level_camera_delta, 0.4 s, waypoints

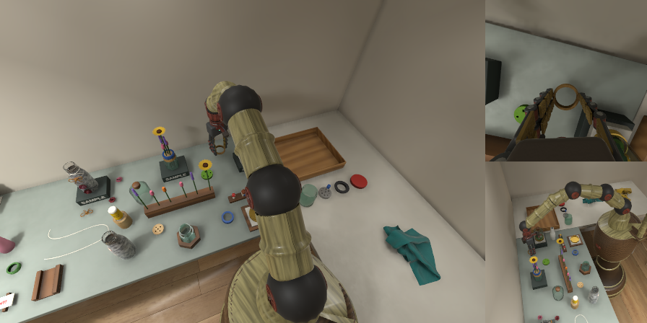R -119 868 772, -1 100 0, 81 0 59, 57. Camera 936, 0 79 62, 100 0 0

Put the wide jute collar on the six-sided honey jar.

R411410425500500500499
